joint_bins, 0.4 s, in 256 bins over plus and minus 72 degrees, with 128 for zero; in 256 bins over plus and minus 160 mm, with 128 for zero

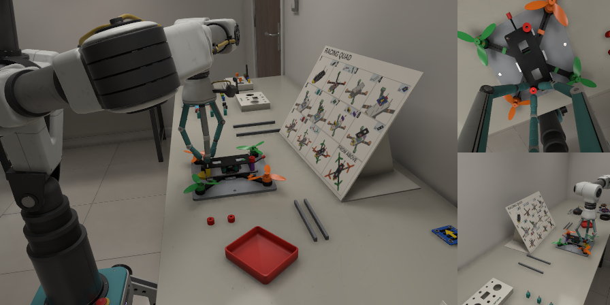R joints 116 38 -97 111 -78 88 36, 468 -71 57, 0 0 -100, -81 -59 0, 21, tips 0 -17 199, 15 9 199, -15 9 200. Torso joints 211. Base. Camera 468 -860 428, 7 90 -42, 99 -11 -8

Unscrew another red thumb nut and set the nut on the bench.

133 128 122 128 131 124 217 32 128 128 128 128 128 128 128 128 128 127 128 128 128
